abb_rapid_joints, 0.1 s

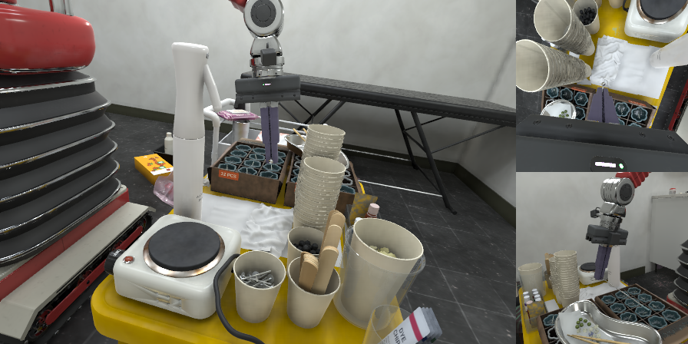R joints -88 70 63 -11 35 93, 77 764 128, 11 21 -97, 6 -98 -20, 2. Camera 641 820 345, -90 -13 -41, -20 97 12
MoveAbsJ [-87.9,70.3,63.2,-10.8,34.7,93.4], vmax, fine, tool0;
g_MoveTo 1.8;

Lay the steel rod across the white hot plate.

MoveAbsJ [-86.2,68.9,60.3,-9.5,40.2,92.1], vmax, fine, tool0;
g_MoveTo 0.3;
